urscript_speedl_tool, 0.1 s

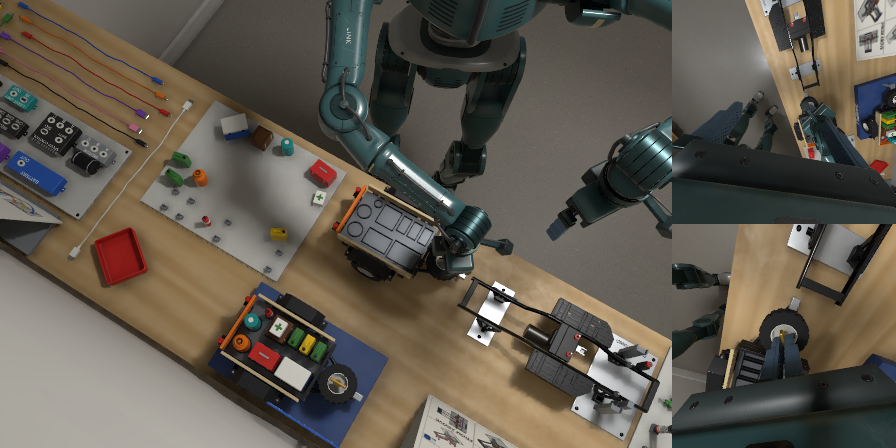R 229 1213 333, 0 100 1, 5 1 -100, 5. L 393 903 316, 0 100 0, -89 0 -46, 110. Base. Camera 2172, 0 95 32, 100 0 0

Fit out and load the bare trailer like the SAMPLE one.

speedl(in_tool([0.001, 0.001, -0.004, -0.03, 0.00, 2.22]), a=5) # right
rq_move(240) # right
speedl(in_tool([0.000, 0.000, 0.000, 0.00, 0.00, 0.00]), a=5) # left
rq_move(0) # left
set_base([0.000, 0.000, 0.00])
